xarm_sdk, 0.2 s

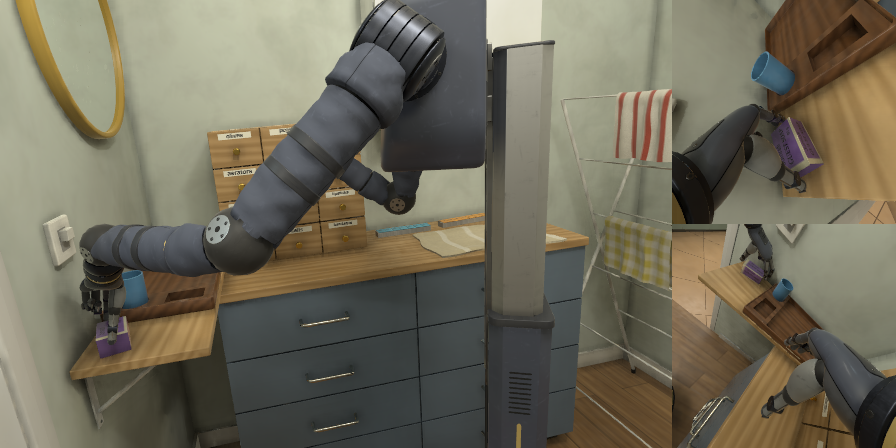R 472 -170 174, 0 0 -100, 82 58 0, 96, tips 15 -12 123, 21 106 124, 4 106 125, -13 107 122, -28 104 102. L 673 226 42, 15 15 -98, -70 72 0, 96, tips 15 10 124, 24 -102 126, 6 -104 125, -10 -40 66, -21 -39 59. Base. Camera -14 828 419, 29 -92 -25, -96 -28 -9
right.set_servo_cartesian([472.5, -169.7, 174.3, -179.8, 0.1, 125.1])
right.set_gripper_position(850)
right.move_thumb(15.1, -12.1, 123.1)
right.move_index(21.1, 105.7, 124.2)
right.move_middle(4.0, 106.3, 125.3)
right.move_ring(-12.5, 106.7, 121.6)
right.move_little(-28.1, 104.4, 102.2)
left.set_servo_cartesian([672.6, 225.6, 42.3, 179.9, 12.2, -135.9])
left.set_gripper_position(850)
left.move_thumb(15.0, 10.4, 123.6)
left.move_index(23.6, -102.1, 125.5)
left.move_middle(6.5, -104.2, 125.3)
left.move_ring(-9.8, -39.8, 65.6)
left.move_little(-21.0, -38.9, 59.3)
base.move(0.0, 0.0, 0.0)

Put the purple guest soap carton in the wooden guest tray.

right.set_servo_cartesian([472.2, -169.6, 174.4, -179.8, 0.1, 125.1])
right.move_thumb(14.9, -12.0, 123.1)
right.move_middle(3.9, 106.3, 125.3)
right.move_ring(-12.6, 106.7, 121.6)
right.move_little(-28.2, 104.3, 102.2)
left.set_servo_cartesian([673.4, 226.2, 37.7, 179.9, 11.9, -135.9])
left.move_thumb(15.4, 10.3, 123.3)
left.move_index(23.7, -103.2, 125.4)
left.move_middle(6.4, -104.4, 125.3)
left.move_ring(-9.8, -39.9, 65.7)
left.move_little(-20.7, -38.9, 59.3)
